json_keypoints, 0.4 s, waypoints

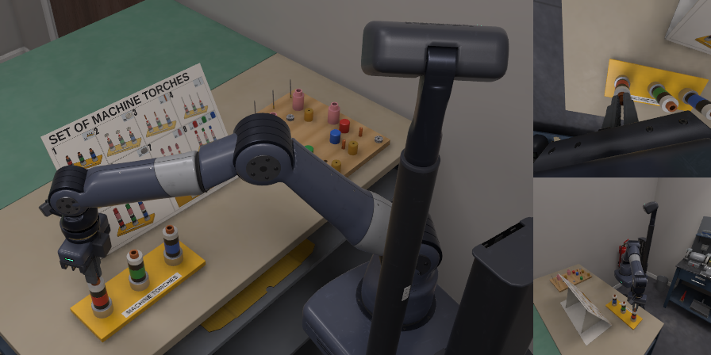R 368 521 131, 0 1 -100, 67 -75 0, 8. Base. Camera -514 693 1147, 62 -40 -67, -54 -84 0
{"arm": {"points": [368.0, 520.3, 250.5, 359.0, 531.7, 130.6, 377.6, 510.9, 130.4]}, "base": [0.0, 0.0, 0.000]}

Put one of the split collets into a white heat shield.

{"arm": {"points": [367.0, 519.6, 250.1, 354.8, 535.6, 130.0, 382.0, 505.1, 130.2]}, "base": [0.0, -0.1, 0.000]}
